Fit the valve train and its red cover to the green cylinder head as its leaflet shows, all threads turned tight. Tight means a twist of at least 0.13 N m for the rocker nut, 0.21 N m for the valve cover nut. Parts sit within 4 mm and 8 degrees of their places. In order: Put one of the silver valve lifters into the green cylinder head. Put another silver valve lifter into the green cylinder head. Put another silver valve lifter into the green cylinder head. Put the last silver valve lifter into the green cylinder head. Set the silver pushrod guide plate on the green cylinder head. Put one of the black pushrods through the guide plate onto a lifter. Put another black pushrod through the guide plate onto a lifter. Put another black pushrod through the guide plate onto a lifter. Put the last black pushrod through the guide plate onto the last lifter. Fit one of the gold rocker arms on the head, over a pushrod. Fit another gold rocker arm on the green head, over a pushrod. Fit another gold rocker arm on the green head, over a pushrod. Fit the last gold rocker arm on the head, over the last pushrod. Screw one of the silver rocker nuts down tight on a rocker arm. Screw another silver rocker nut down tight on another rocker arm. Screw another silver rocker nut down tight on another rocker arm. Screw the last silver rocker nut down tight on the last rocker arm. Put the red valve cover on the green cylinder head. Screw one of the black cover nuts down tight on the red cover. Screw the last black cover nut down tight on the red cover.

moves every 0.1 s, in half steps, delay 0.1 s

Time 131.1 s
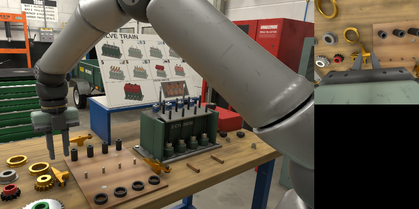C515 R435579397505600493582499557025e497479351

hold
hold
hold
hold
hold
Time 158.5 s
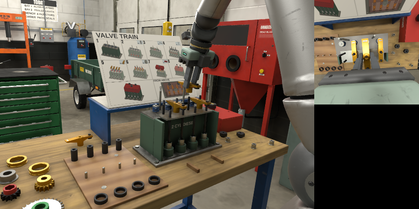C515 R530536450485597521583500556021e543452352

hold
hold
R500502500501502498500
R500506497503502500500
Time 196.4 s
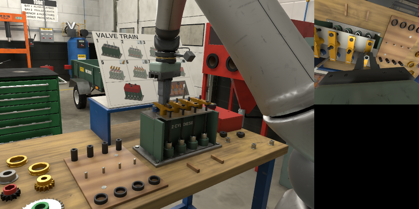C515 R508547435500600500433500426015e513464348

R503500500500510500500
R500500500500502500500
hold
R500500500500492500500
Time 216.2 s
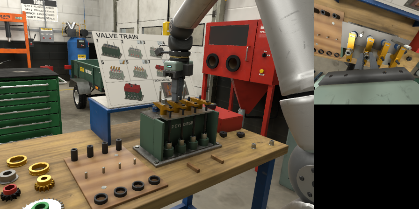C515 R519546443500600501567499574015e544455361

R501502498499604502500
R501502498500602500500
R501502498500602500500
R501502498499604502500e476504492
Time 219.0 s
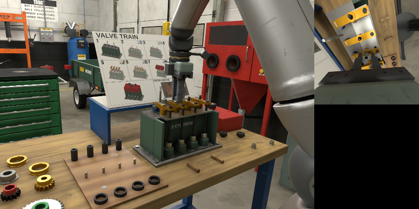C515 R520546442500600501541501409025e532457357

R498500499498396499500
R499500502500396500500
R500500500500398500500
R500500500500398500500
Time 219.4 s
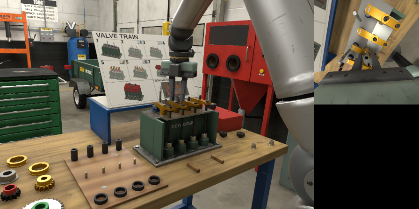C515 R519546442500600501594500466025e537456359

R500500500500396500500
R500500500500396497500
R498500499500398497500
R500500500500398500500
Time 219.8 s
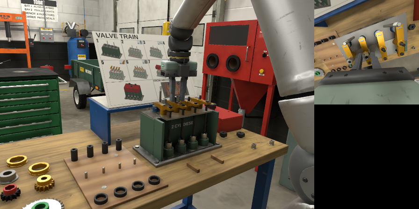C515 R519546442500600501590499544025e541456360

R500500500500396500500
R500500500500396500500
R500500500500398500500
R501500498501398498500
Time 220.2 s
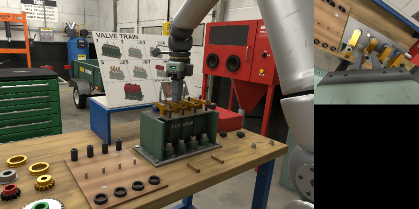C515 R519546442500600501532499595025e545455361

R498500499501396498500
R500500500500396497500
R502500501498398499500
R500500500500398500500
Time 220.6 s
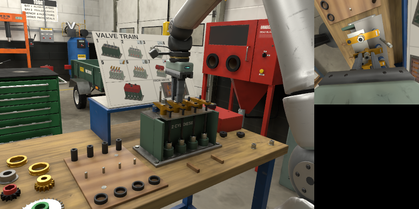C515 R519546442501600501454500589025e548455362

R500500500500396500500e509500502
R500500500500404500500
R500500500500436500500
R501498498500470500500
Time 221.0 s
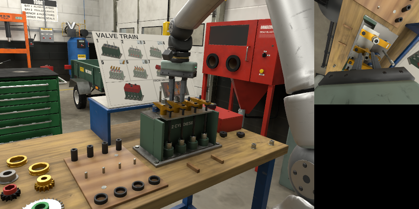C515 R519546442500600501406500535025e551455363

R500500500500490500500
hold
R500500500
R500500500500500500474
R500500500
hold
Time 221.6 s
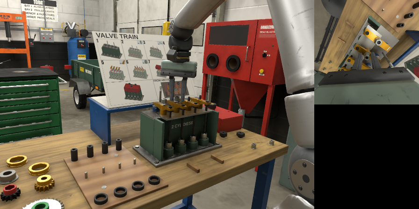C515 R519546442500600501404500528025e551455364

hold
hold
hold
hold
hold
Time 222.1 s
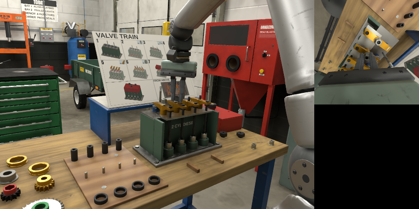C515 R519546442500600501404500528015e551455364

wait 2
R500500500500544500500
R500500500500590500500
R500500500500602500500
R500500500500602500500
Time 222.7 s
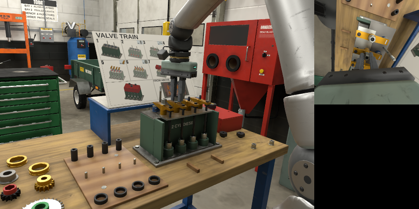C515 R519546442500600501425500566015e550455363

R500500500500604500500
R501500498502604501500
R501500498502602501500
R501500498500602503500
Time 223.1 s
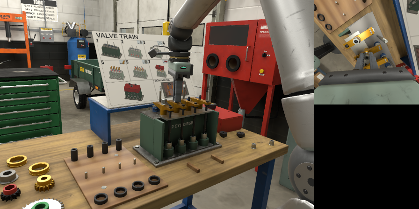C515 R519546442500600501494499600015e547455362

R501500498499604502500
R501500498500604500500
R501500498500602500500
R501500498499604502500
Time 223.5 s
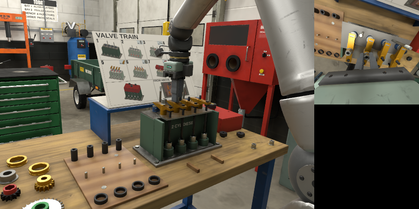C515 R519546443500600501567499574015e544455361

R501500498499604502500
R501500498500602500500
R501500498500602500500
R501500498502604501500e476504492
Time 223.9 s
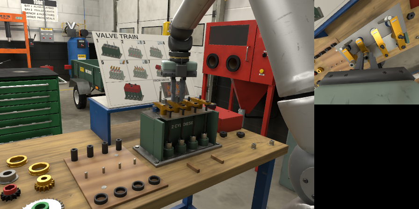C515 R519546443500600501600500504015e540456360

R501500498502604501500
R501500498500604503500
R501500498499602502500
R500500497500602500500
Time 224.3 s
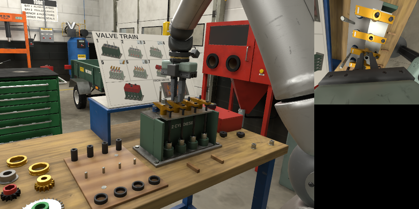C515 R519547443500600501572501431015e535457358

R500500497500604500500
R501500498502604501500
R501500498502602501500
R501500498500604503500
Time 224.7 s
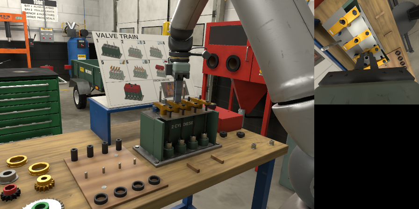C515 R520547442500600501501501400015e531458357

R498500499499604502500
R498500499500596500500
R500500500500564500500
R500500500500530500510
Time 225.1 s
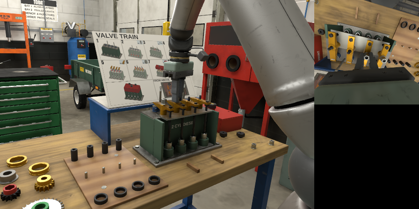C515 R519547442500600501434500425015e525460356

R500500500500510500500
hold
hold
R500500500500492500500
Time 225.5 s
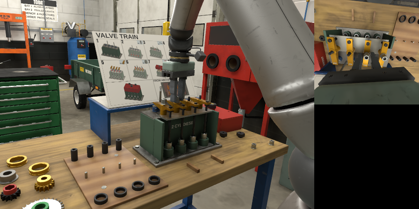C515 R519547442500600501428500431025e524460356

R500500500500456500500
R500500500501416498500
R500500500501400498500
R500500500500398500500
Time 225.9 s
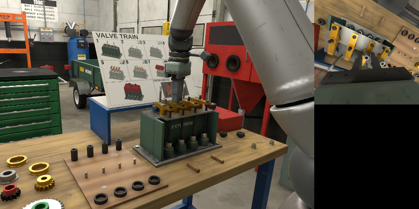C515 R519547442500600501464501407025e527459356

R500500500498398499500e519494505
R500500500498398499500
R500500500500396500500
R502498501500396500500
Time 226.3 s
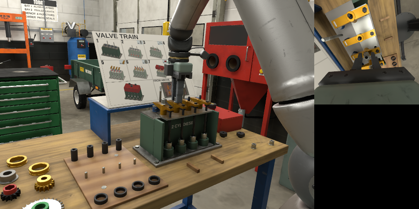C515 R519547442500600501541500409025e532458358

R500500500500396500500
R499502502500398500500
R500500500501398498500
R498498499501396498500
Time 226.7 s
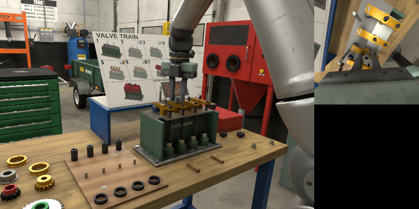C515 R519547443500600501594501466025e537456359

R498500499498396499500
R500500500498398499500
R500500500500398500500
R501500498500396500500
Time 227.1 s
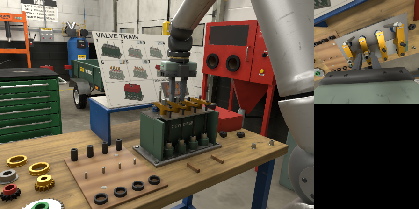C515 R519547442500600501590500544025e541456360

R500500500501398498500
R500500500501398498500
R500500500498396499500
R500500500498398499500
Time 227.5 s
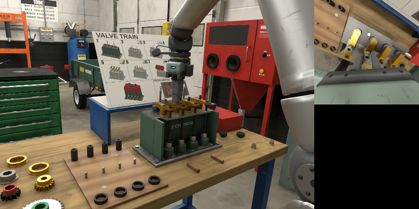C515 R519547442500600501532499595025e545455361

R500500500501398498500
R501500498500396500500
R500500500500396500500
R500500500500398500500e509500502
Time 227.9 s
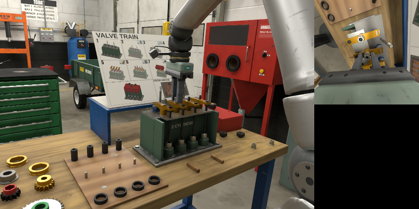C515 R519547442500600500454500589025e548455363

R500500500501398498500
R500500500501402498500
R502500501500436500500
R500500500500472500500
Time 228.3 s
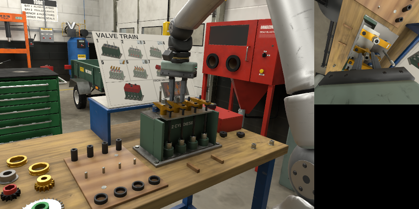C515 R520547442500600501406500535025e551455363

R498500499500490500500
hold
hold
R500500500500500500474
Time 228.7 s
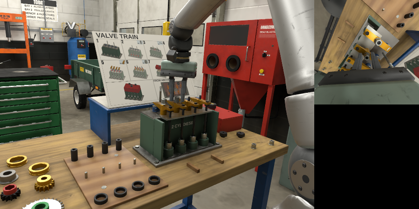C515 R519547442500600501404500528025e552455363

hold
hold
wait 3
R500500500500544500500
R500500500500590500500
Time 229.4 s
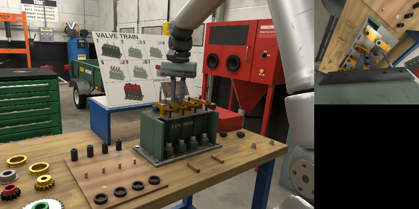C515 R519547442500600501404500527015e552455363

R500500500499602502500
R500500500499602502500
R500500500500604500500
R503500500500604500500
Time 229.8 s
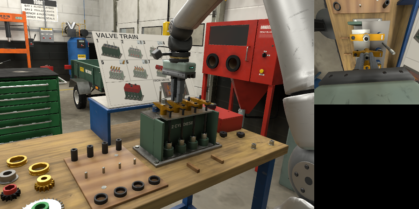C515 R519547442500600501447499585015e549455363

R503500500502602501500
R501500498502602501500
R501500498500604500500
R501500498499604502500
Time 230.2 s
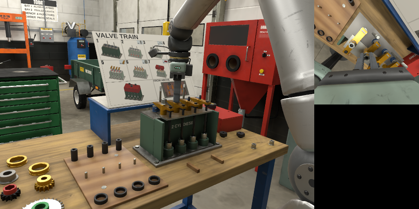C515 R519547443500600501523499597015e545455361

R501500498499604502500
R501500498500602500500
R501500498500602500500
R501500498500604500500e477502490
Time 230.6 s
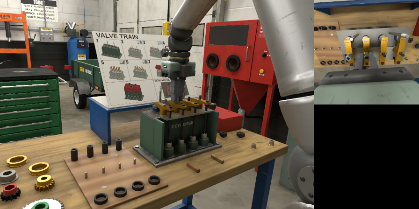C515 R519547443500600501586499551015e542456361

R500500497502604501500
R500500497502602501500
R500500497499602502500
R500500497499604502500
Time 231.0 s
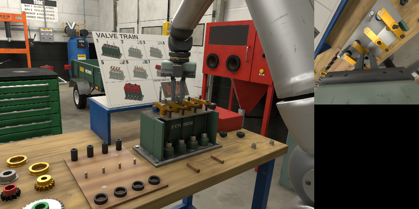C515 R519547443500600501597500474015e538456359

R500500497500604503500
R500500497500602503500
R500500497499602502500
R500500497500604500500
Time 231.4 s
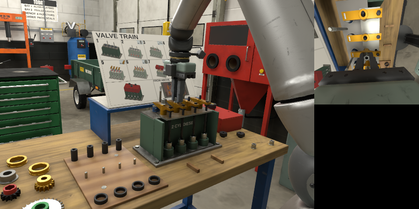C515 R520547443500600501549501413015e534457358

R498500499502604501500
R498500499502602501500e469508491
R498500499502602501500
R498500499502596501500
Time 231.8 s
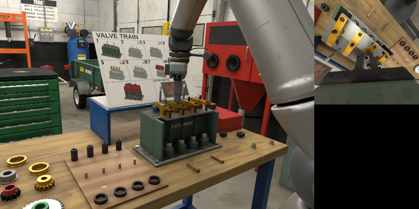C515 R520547442500600501471501404015e528459357

R498500499502564501500
R500500500500530500510
R500500500500510500500
hold
